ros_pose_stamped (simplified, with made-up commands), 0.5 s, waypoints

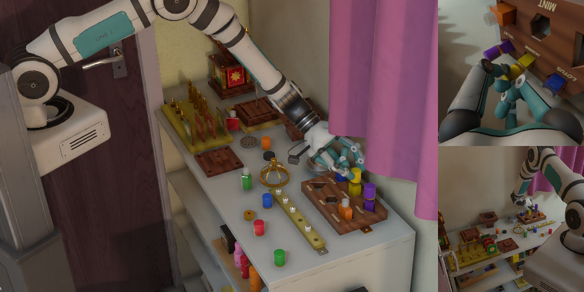R 578 -499 86, 6 -78 -62, 93 26 -24, 20, tips 0 -15 145, -22 7 87, -9 -14 111, -12 18 149, -39 -13 146. Base. Camera -594 -1286 1115, 57 61 -55, 69 -72 -8
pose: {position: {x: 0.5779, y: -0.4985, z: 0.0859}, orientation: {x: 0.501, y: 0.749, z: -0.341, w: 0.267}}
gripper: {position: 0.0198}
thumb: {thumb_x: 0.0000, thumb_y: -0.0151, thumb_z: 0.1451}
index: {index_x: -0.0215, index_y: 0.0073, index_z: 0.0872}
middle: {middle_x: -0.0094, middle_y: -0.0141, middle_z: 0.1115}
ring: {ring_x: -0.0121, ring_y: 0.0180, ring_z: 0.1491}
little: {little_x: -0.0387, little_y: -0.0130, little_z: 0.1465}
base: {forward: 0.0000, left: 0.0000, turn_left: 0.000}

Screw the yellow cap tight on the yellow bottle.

pose: {position: {x: 0.5802, y: -0.4979, z: 0.0847}, orientation: {x: 0.646, y: 0.619, z: -0.403, w: 0.193}}
gripper: {position: 0.0049}
thumb: {thumb_x: 0.0000, thumb_y: -0.0020, thumb_z: 0.1373}
index: {index_x: -0.0201, index_y: 0.0066, index_z: 0.0934}
middle: {middle_x: -0.0115, middle_y: -0.0164, middle_z: 0.1048}
ring: {ring_x: -0.0023, ring_y: -0.0010, ring_z: 0.1379}
little: {little_x: -0.0386, little_y: -0.0130, little_z: 0.1464}
